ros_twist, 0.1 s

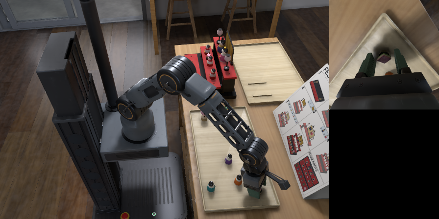R 479 -343 29, 19 -14 -97, -60 -80 0, 48. Base. Camera 175 -831 962, 0 70 -72, 100 -6 -6

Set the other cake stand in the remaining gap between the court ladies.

twist: {linear: {x: 0.003, y: -0.003, z: -0.011}, angular: {x: 0.00, y: 0.00, z: 0.00}}
gripper: {position: 0.025}
cmd_vel: {linear: {x: 0.000, y: 0.000}, angular: {z: 0.00}}
